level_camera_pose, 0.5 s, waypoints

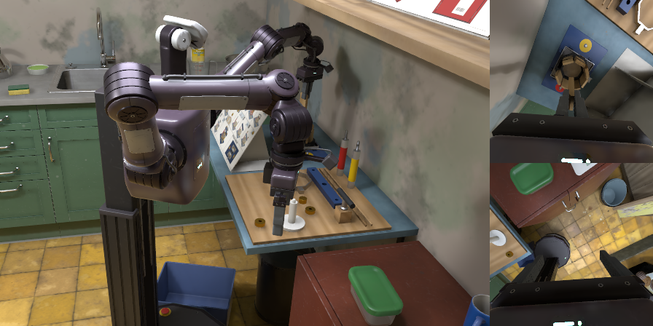R 105 545 828, 0 100 0, -21 0 -98, 110. L 280 605 1809, -6 100 6, -78 -1 -63, 9. Base. Camera 842, 2 46 89, 100 -5 0
R526636457500600500479500402110 L570651702494600506422499437009 B500500500

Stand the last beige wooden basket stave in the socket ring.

L581671705497600509403500475000
